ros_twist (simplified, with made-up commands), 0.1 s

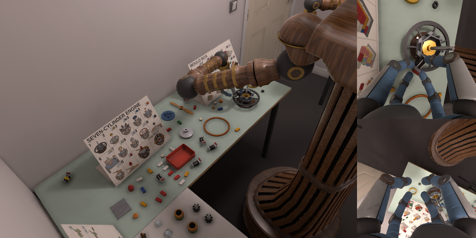R 435 -301 1116, 0 0 -100, 10 100 0, 43, tips 0 -32 179, 32 0 179, 0 31 179, -32 0 179. L 571 67 897, -14 -31 -94, -40 -85 34, 50, tips 0 42 179, 20 0 181, 0 -28 179, -21 -1 181. Base. Camera -409 981 1965, 64 -32 -70, -52 -85 -9

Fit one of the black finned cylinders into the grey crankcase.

right_twist: {linear: {x: 0.000, y: 0.000, z: 0.000}, angular: {x: 0.00, y: 0.00, z: 0.00}}
right_gripper: {position: 0.043}
right_thumb: {thumb_x: 0.000, thumb_y: 0.000, thumb_z: 0.000}
right_index: {index_x: 0.000, index_y: 0.000, index_z: 0.000}
right_middle: {middle_x: 0.000, middle_y: 0.000, middle_z: 0.000}
right_ring: {ring_x: 0.000, ring_y: 0.000, ring_z: 0.000}
left_twist: {linear: {x: 0.000, y: -0.004, z: -0.016}, angular: {x: 0.00, y: 0.00, z: 0.00}}
left_gripper: {position: 0.050}
left_thumb: {thumb_x: 0.000, thumb_y: 0.000, thumb_z: 0.000}
left_index: {index_x: 0.000, index_y: 0.000, index_z: 0.000}
left_middle: {middle_x: 0.000, middle_y: 0.000, middle_z: 0.000}
left_ring: {ring_x: 0.000, ring_y: 0.000, ring_z: 0.000}
cmd_vel: {linear: {x: 0.000, y: 0.000}, angular: {z: 0.00}}
